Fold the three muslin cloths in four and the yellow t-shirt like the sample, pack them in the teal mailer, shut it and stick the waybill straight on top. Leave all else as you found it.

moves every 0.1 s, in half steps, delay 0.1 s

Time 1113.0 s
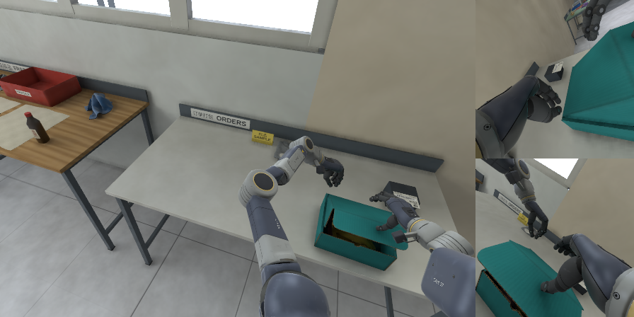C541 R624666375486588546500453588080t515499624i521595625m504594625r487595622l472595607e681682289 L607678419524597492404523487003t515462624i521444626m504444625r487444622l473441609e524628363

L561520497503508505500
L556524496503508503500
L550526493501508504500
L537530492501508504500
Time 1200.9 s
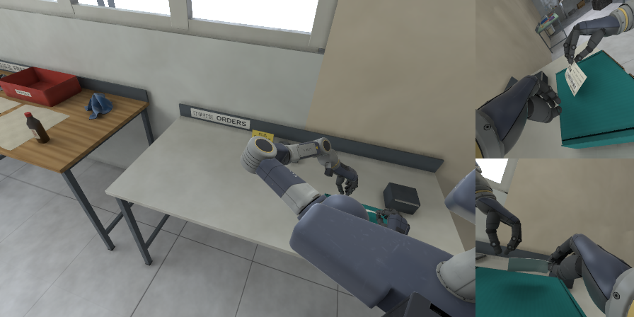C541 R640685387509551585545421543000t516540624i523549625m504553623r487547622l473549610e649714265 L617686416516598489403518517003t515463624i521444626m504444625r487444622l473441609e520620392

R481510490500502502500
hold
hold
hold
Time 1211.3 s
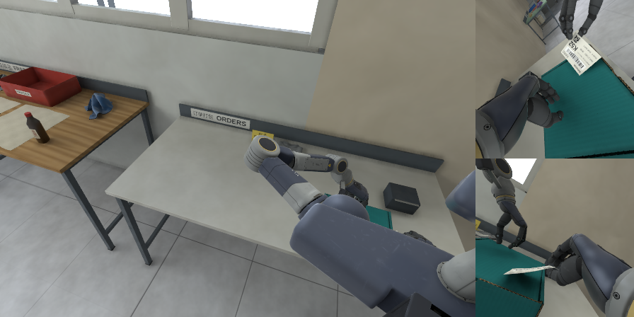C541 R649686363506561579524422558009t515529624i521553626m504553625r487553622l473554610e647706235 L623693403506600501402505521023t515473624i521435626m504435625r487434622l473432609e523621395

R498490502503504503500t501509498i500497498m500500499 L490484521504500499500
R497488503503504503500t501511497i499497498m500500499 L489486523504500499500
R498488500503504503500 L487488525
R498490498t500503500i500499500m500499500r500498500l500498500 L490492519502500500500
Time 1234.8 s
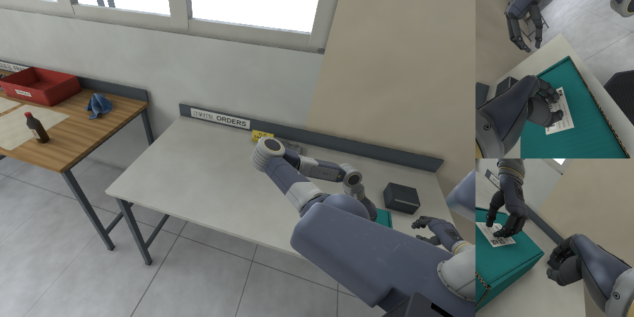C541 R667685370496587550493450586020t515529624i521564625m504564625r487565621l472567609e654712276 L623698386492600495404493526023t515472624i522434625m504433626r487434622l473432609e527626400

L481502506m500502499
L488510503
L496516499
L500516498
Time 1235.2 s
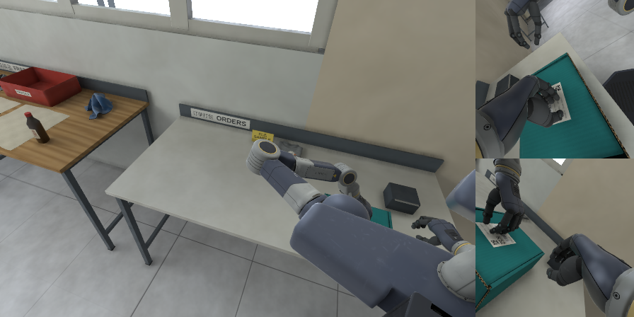C541 R667685370496587550493450586020t515529624i521564625m504564625r487565621l472567609e654712276 L620699387492600495404493526022t515472624i522435625m504434625r487434622l473432609e525627398

L500514498e503514503
hold
Li499498500m500497502
hold
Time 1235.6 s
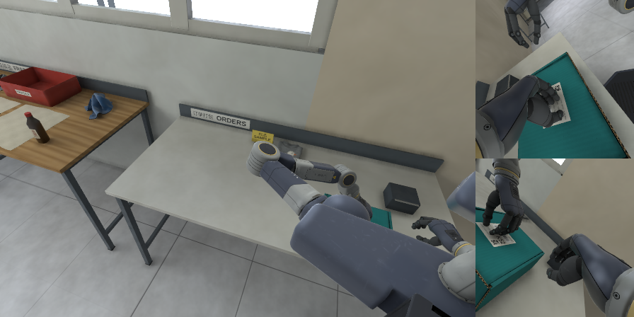C541 R667685369496586550493450586020t515529624i521564625m504564625r487565621l472567609e654712276 L621700387493600496404494526020t515472624i521436625m504437624r487435621l473432609e525629398

L496508499i499498501m500496503
L496498499i500498501m500495503
L494488499i500498501r500499501
L490486502m500496502
L484488503i500501500m500499500
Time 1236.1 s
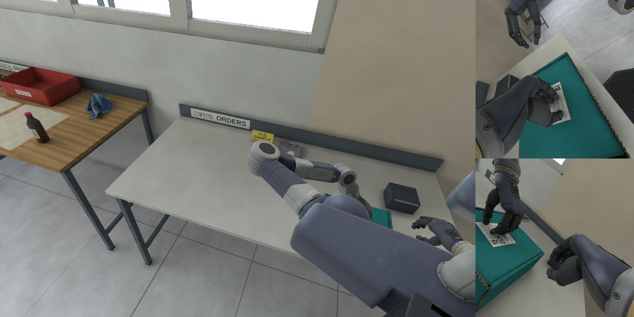C541 R667685370496587550493450586020t515529624i521564625m504564625r487565621l472567609e654712277 L620699387492600496404494526023t515472624i521434626m504433626r487434622l473432609e524628398

L480494504m500502499r500500499
L480502504
L488510503
L496516501
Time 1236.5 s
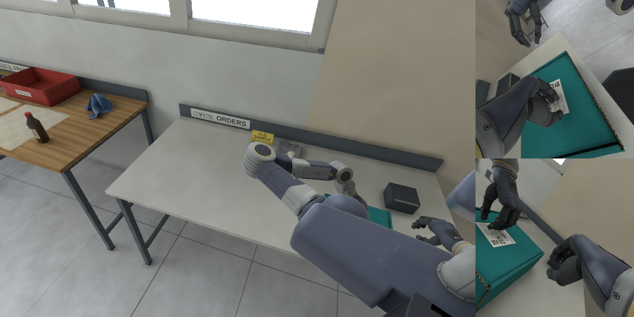C541 R667685370496587550493450586020t515529624i521564625m504564625r487565621l472567609e654712277 L616698389492600495404493526022t515472624i521435626m504434626r487434621l473432609e521628395

L500516500
L500514498
hold
Li501498500
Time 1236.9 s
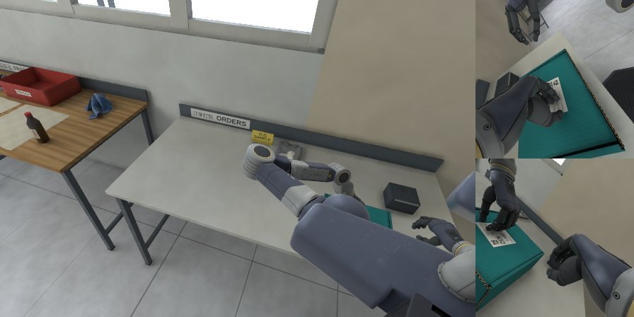C541 R667685369496586550493450586020t515529624i521564625m504564625r487565621l472567609e654712276 L616700389493600496404494526020t515472624i521436625m504437624r487434621l473432609e521629395

Lm499496502
Li501497501m499496503
L494498499m499495503
L494488501r500500501
L489486505i500499500m500496502
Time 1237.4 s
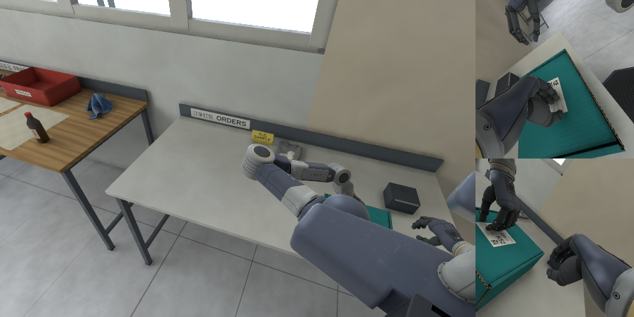C541 R667685369496586550493450586020t515529624i521564625m504564625r487565621l472567609e654712276 L616700389492600496404494526021t515472624i521435626m504436625r487434621l473432609e520629395

L483486506i499501499m500499500
L479494505m500502499
L480502504
L488510503
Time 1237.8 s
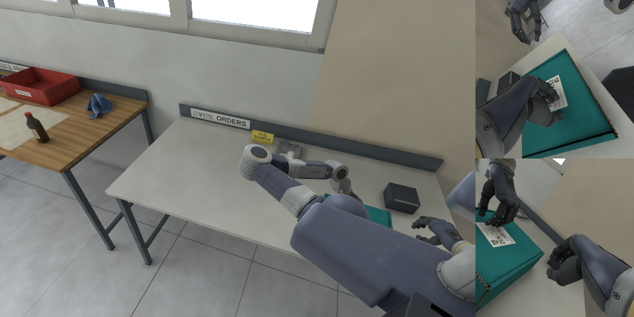C541 R667685370496587550493450586020t515529624i521564625m504564625r487565621l472567609e654712277 L612698391492600495404493526023t515472624i521435625m504433626r487434622l473432609e517628392

L496516499
L500516498
L500514498
Lm500498501
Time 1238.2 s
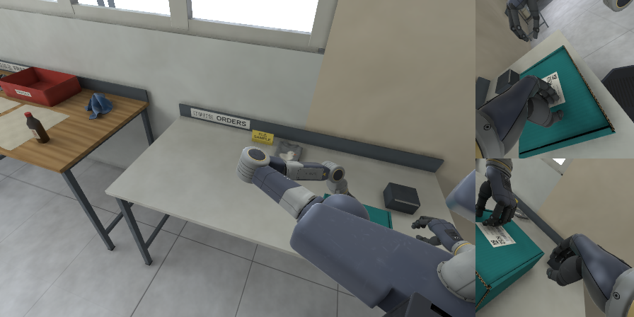C541 R667685369496586550493450586020t515529624i521564625m504564625r487565621l472567609e654712276 L611700391492600496404494526021t515472624i521435625m504436624r487435622l473432609e517630391

Lm501497502r500499500
Li501499501
Lm501496503r500498500
Lm500496503
Li500498501m500495503
hold
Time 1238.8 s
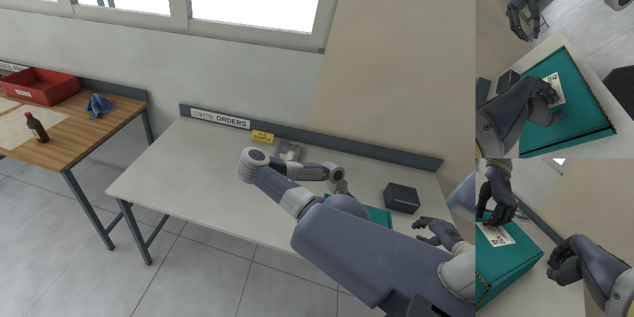C541 R667685369496586550493450586020t515529624i521564625m504564625r487565621l472567609e654712276 L611700391493600496404494526020t515472624i521436625m504437624r487433621l473432609e516630391

Lm499494504r500501500
hold
L496504499i500497501m499493504
L496494499i500497501
L496488499i500499500m500493504
L498482498i500501499m500494502
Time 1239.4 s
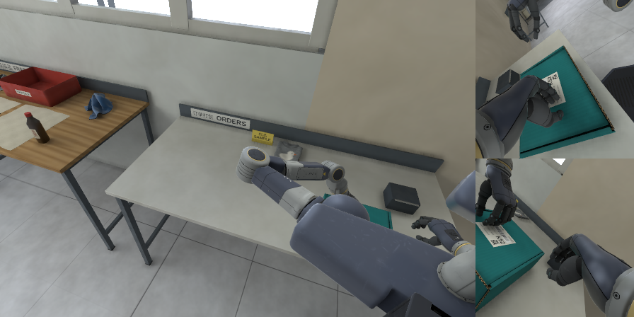C541 R667685370496587550493450586020t515529624i521564625m504564625r487565621l472567609e654712277 L611699391492600495404494526023t515472624i521433626m504433627r487434621l473432609e516629391

L497478497m500500499
L499480496m500504498e495496497
L499488496m500505498e500504500
L500496498
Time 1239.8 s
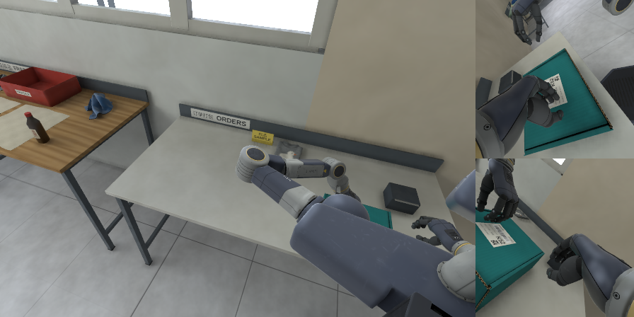C541 R667685370496586550493450586020t515529624i521564625m504564625r487565621l472567609e654712276 L610695391492600495404493526023t515472624i521434625m504433626r487434621l473432609e516628390

hold
hold
Rt500495501i500505500m500505500r500505500l500505500 L498496498500498498500t500504500i500496500m500496499r500495500l500496500
Rt500487501i500513500m500513500r500513500l500512500 L494490501t500513500i500488500m500487499r500489500l500488500
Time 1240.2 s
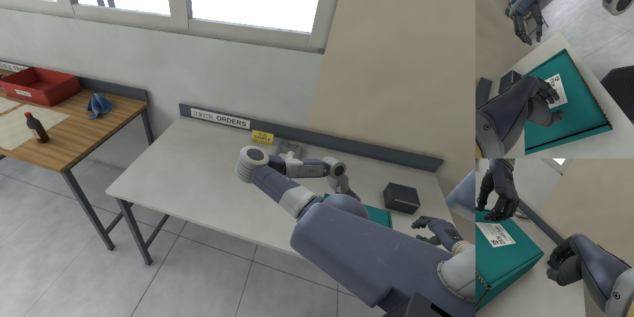C541 R667685370496587550493450586022t515529624i521565625m504565625r487566621l472568609e654712276 L610695391492600495404494526023t515472624i521434625m504434626r487434621l473432609e515628390

Rt500479500i500521500m500517500r500521500l499520500 L489486505501498496500t500521500i500480500m500484500r500482501l499480500
Rt500474500i500525500m500521501r501519501l499521499 L485482507501496494500t500526500i500475500m500479501r500477501l499476498
Rt501475500i500527500m500524501r500521500l500520495 L483478508498496492500t500525500i500473500m500475501r500478501l500477494
Rt501481499i500519499m500522500r500520500l501515494 L480476511498496492500t500519499i500480499m500478500r500476499l500484493
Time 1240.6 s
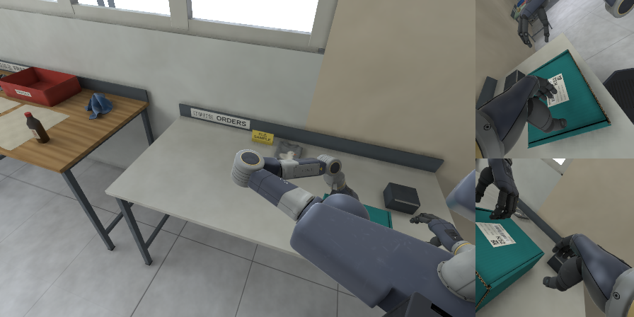C541 R667685370496587550493450586075t515502625i521594626m504589627r488589622l471592608e654712276 L607691393497600495403498523076t515499625i521406626m504410626r487409623l472405607e511629385

Rt500486498m500517499l501512494 L478476513498494492500t500513498m500483499r500484499l500490495
Ri500504499r500509499l500506497 L480476513500494490500i500497499
Rr500505499 L480476511500496490500
Rl500501500 L480476511500496492500
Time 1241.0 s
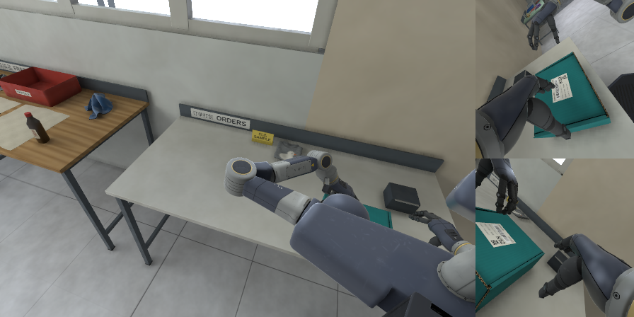C541 R667685370496587550493450586096t515488623i521602626m504605626r487604622l472603603e654712276 L604687396503600494402504520096t515512623i521396625m504394626r487393622l472396602e506631379

Rr500502500 L480476511498494492500
L480476511498494492500
L482478510498496492500
L485482507499496494500
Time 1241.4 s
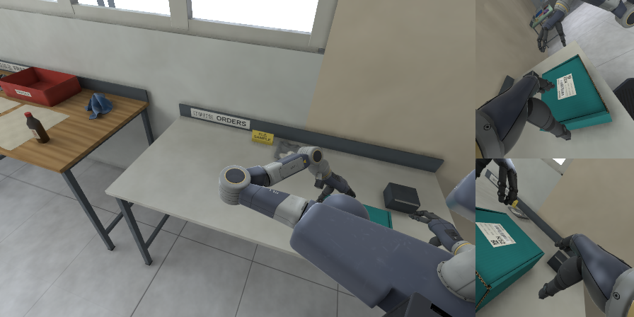C541 R667685370496587550493450586096t515488623i521604625m504606626r487607621l472604602e654712276 L599681399511599493402512516096t515512623i521396625m504394625r487393622l472395602e502634372

L489486505501496496500
L493490504
L496494501500500498500
hold
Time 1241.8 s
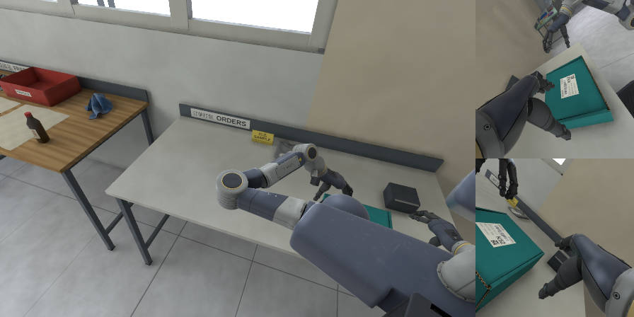C541 R667685370496587550493450586096t515488623i521604625m504606626r487607621l472604602e654712276 L597679401513599494402514514096t515512623i521396625m504394625r487393622l472395602e500635370

hold
hold
B497500500
B487500500
B472500500
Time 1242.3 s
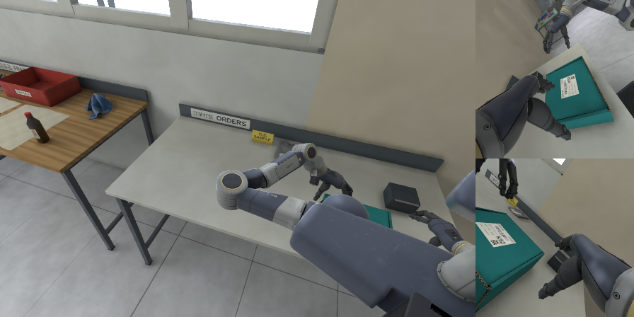C541 R667685369495587550493450586096t515488623i521604625m504606626r487607621l472604602e652712275 L597679400513599493402514514096t515512623i521395625m504394625r487393622l472395602e499635368

B459500500
B449500500
B442500500
B440500500
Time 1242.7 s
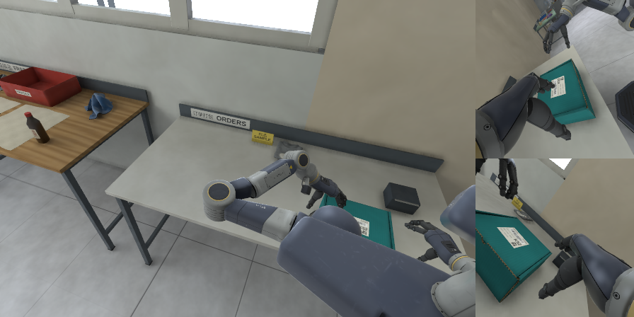C541 R656685357496587550493450586096t515488623i521604625m504606626r487607621l472604602e642712264 L586679388513599493402514514096t515512623i521395625m504394625r487393622l472395602e489635356

B443500500
B449500500
B458500500
B469500500
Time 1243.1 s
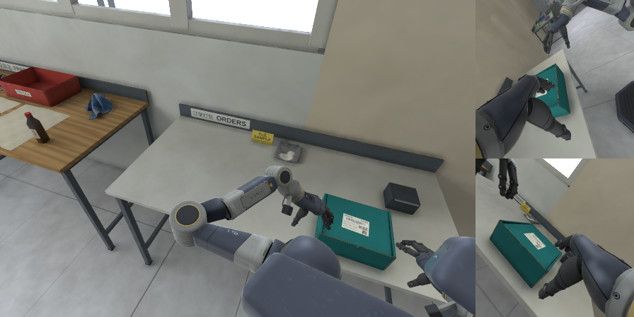C541 R639685338496586550493450586096t515488623i521604625m504606626r487607621l472604602e626712245 L569679369514599493402514514096t515512623i521395625m504394625r487393622l472395602e473635339

B483500500
hold
hold
hold
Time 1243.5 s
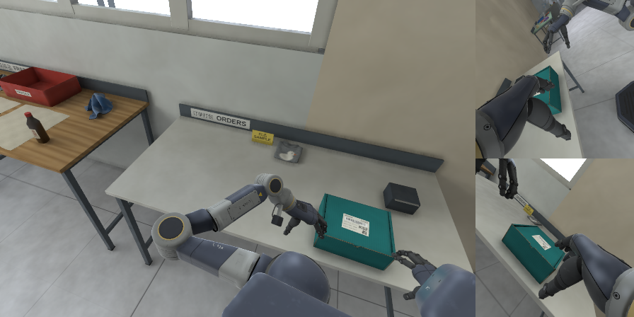C541 R633684331496586550493450586096t515488623i521604625m504606626r487607621l472604602e620712239 L562678363514599494402515514096t515512623i521395625m504394625r487393622l472395602e467635332

hold
hold
hold
hold
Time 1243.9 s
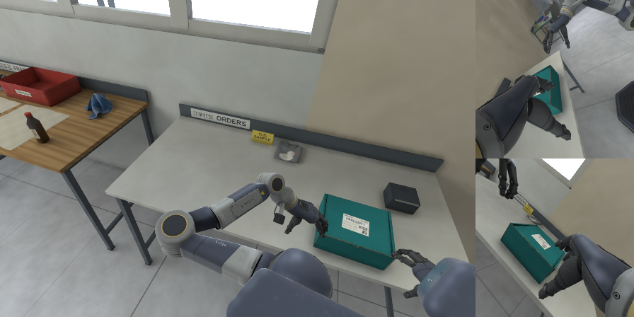C541 R634685332496587550493450586096t515488623i521604625m504606626r487607621l472604602e620712239 L563679364513599493402514514096t515512623i521395625m504394625r487393622l472395602e467635332

hold
hold
hold
hold
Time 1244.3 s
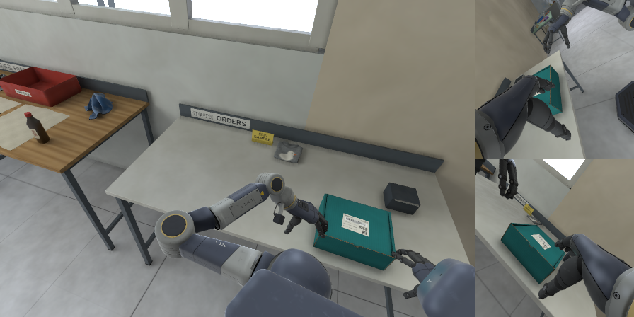C541 R634685332496587550493450586096t515488623i521604625m504606626r487607621l472604602e620712239 L563679364513599493402514514096t515512623i521395625m504394625r487393622l472395602e467635332

hold
hold
hold
hold
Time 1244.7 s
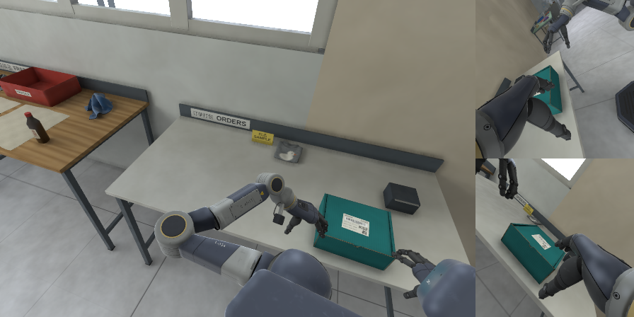C541 R634685332496587550493450586096t515488623i521604625m504606626r487607621l472604602e620712239 L563679363513599493402514514096t515512623i521395625m504394625r487393622l472395602e467635332

hold
hold
hold
hold
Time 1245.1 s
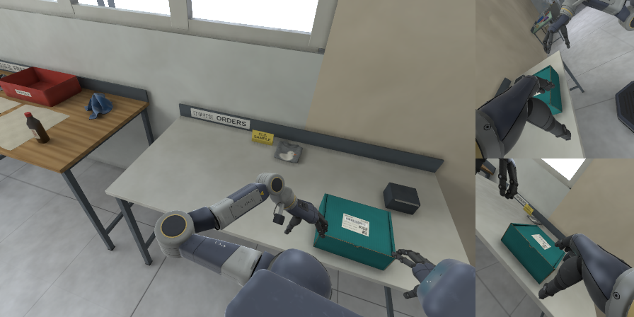C541 R634685332496587550493450586096t515488623i521604625m504606626r487607621l472604602e620712239 L563679363513599493402514514096t515512623i521395625m504394625r487393622l472395602e467635332

hold
hold
hold
hold
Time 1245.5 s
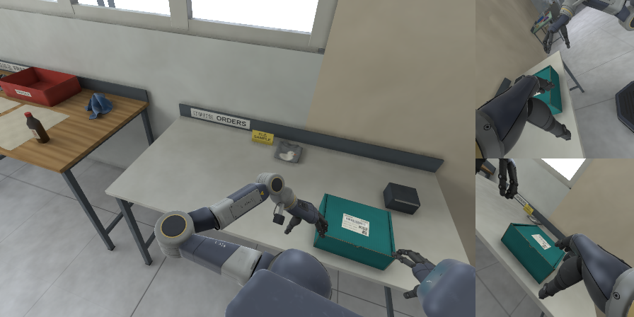C541 R634685332496587550493450586096t515488623i521604625m504606626r487607621l472604602e620712239 L563679363513599493402514514096t515512623i521395625m504394625r487393622l472395602e467635332

done
